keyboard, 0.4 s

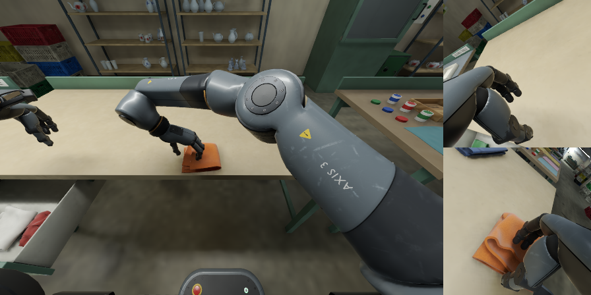R -125 398 375, -1 100 4, 100 1 8, 54, tips 17 11 124, 27 82 125, 6 82 125, -16 82 121. L -548 304 359, 0 100 0, 58 1 -82, 54, tips 17 -11 124, 27 -82 125, 6 -82 125, -16 -82 121. Base. Head 0 45. Camera 1239, 0 71 71, 100 0 0

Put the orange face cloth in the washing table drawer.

R> a15 r5 s1 j3 L> x1
